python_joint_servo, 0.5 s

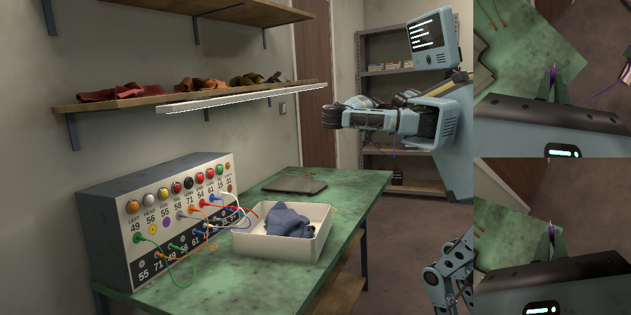R joints 117 22 -83 120 65 -115 120, 468 -102 234, 50 -28 -82, -50 -87 -1, 11. L joints 124 41 -90 129 69 -73 62, 472 85 233, 49 -28 -82, -50 -87 0, 11. Torso joints 422. Base. Camera -736 1481 560, 87 -45 -20, -48 -87 -10
right.servo_j([2.050, 0.388, -1.452, 2.097, 1.142, -2.009, 2.095])
right.gripper.move(0.011)
left.servo_j([2.160, 0.724, -1.565, 2.246, 1.204, -1.271, 1.079])
left.gripper.move(0.011)
torso.move(0.422)
base.move(0.000, 0.000, 0.000)

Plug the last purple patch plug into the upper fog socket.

right.servo_j([2.050, 0.385, -1.453, 2.095, 1.142, -2.010, 2.095])
right.gripper.move(0.000)
left.servo_j([2.160, 0.728, -1.565, 2.246, 1.204, -1.269, 1.076])
left.gripper.move(0.000)
base.move(0.013, 0.045, 0.068)
